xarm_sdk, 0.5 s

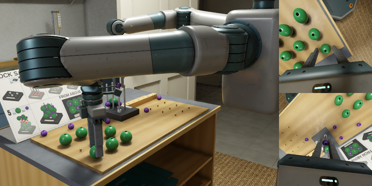R 670 0 175, 0 0 -100, 71 70 0, 26. L 468 338 49, 0 0 -100, -89 45 0, 64. Base. Camera -219 942 502, 61 -75 -27, -78 -63 -2
right.set_servo_cartesian([670.3, 0.4, 175.2, 179.9, -0.1, 134.5])
right.set_gripper_position(172)
left.set_servo_cartesian([468.0, 338.3, 48.7, -180.0, -0.2, -116.7])
left.set_gripper_position(424)
base.move(0.0, 0.0, 0.0)

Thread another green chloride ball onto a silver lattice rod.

right.set_servo_cartesian([670.4, 0.2, 81.8, 179.9, -0.1, 134.5])
right.set_gripper_position(146)
left.set_servo_cartesian([467.9, 338.5, 40.9, -180.0, -0.3, -116.7])
left.set_gripper_position(242)
